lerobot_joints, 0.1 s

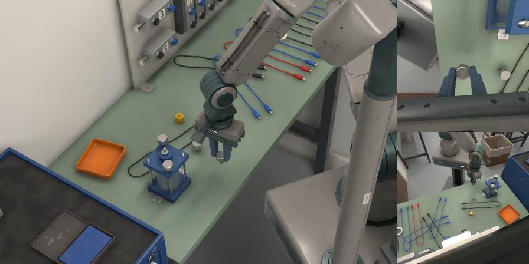R joints 4 39 58 129 -53 42 -37, 331 265 78, 0 0 -100, 77 64 -1, 23. Torso joints 514. Base. Camera -678 629 1336, 65 -20 -74, -34 -94 -5
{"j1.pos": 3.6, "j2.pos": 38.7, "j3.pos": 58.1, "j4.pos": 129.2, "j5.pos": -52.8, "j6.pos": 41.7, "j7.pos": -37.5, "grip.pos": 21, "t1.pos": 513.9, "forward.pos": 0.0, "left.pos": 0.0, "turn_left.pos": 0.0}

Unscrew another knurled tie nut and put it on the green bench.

{"j1.pos": -3.1, "j2.pos": 39.6, "j3.pos": 48.4, "j4.pos": 130.0, "j5.pos": -55.8, "j6.pos": 35.0, "j7.pos": -19.3, "grip.pos": 0, "t1.pos": 513.7, "forward.pos": 0.0, "left.pos": 0.0, "turn_left.pos": 0.0}
